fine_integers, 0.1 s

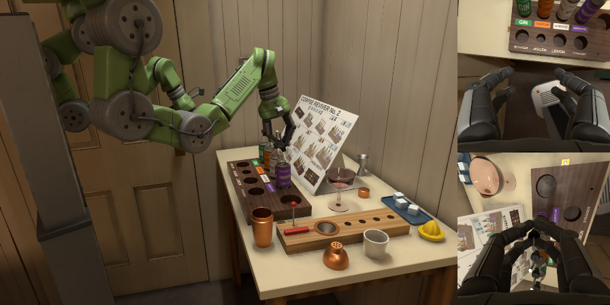R 521 -138 208, 22 -9 -97, -90 37 -24, 0, tips 19 -6 146, 18 7 146, -18 9 147, -18 -9 147. L 359 126 216, 40 -13 -91, -31 -95 0, 64, tips 18 40 146, 18 -40 146, -18 -39 146, -18 40 146. Base. Camera -66 -826 529, 46 81 -36, 85 -51 -7
52065,-13837,20752,-16582,24873,-3048,0,1854,-626,14613,1842,689,14617,-1842,926,14725,-1842,-901,14722,35884,12552,21568,29692,-4645,6549,6400,1815,3975,14630,1842,-4026,14630,-1842,-3936,14609,-1842,4027,14609,0,0,0

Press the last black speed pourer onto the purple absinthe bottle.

51807,-13714,20481,-16585,24869,-3048,19,1854,-423,14547,1842,374,14498,-1842,198,14454,-1842,-175,14450,35880,12541,21570,29698,-4647,6555,6427,1811,3993,14632,1842,-4058,14632,-1842,-3968,14612,-1842,4059,14611,0,2,0
